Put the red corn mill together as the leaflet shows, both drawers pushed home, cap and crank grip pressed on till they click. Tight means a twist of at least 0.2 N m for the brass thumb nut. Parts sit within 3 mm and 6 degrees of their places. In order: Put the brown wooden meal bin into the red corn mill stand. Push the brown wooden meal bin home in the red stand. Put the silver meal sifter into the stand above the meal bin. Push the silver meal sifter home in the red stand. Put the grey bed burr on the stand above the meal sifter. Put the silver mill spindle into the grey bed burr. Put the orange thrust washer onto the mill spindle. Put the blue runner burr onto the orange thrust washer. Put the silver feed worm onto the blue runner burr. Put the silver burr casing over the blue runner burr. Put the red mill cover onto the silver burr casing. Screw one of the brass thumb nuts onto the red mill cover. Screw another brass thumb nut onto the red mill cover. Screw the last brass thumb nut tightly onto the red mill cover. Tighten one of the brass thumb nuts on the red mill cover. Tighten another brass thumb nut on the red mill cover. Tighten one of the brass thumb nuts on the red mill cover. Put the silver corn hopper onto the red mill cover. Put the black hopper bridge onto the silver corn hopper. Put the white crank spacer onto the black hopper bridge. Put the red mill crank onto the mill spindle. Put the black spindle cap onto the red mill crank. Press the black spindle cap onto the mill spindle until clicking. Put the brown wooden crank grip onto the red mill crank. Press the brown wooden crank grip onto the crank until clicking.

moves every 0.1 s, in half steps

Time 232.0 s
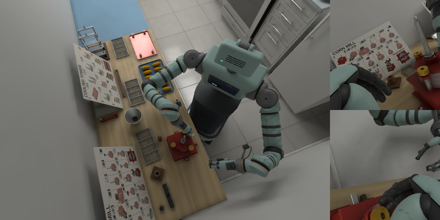C567 R521726313500600500577500436034t513516604i518563605m503562605e469716381 L556716272468591527593525528032t513483605i518438605m503439605e641733285

hold
R508496497491500507500
R515498492484500514500
R520498498489500511500
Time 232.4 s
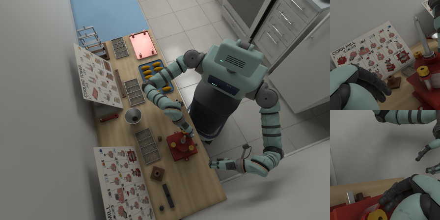C567 R522726312494600493577500436037t513513605i518563605m503562605e470717380 L556716272468591527593525528032t513483605i518438605m503439605e641733285

R524498505496500504500
R526498503t500505500e511510487
R525498497t500506500
R521498488t500509499
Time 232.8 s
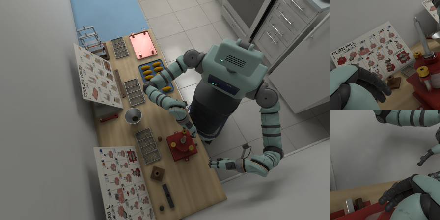C567 R527726312493599492577500436040t515510605i518563605m503562605e471717378 L556716272468591527593525528032t513483605i518438605m503439605e641732285

R516498482t499511499
R505498476t497511499
R494498477t494509499
R484500482t492505499
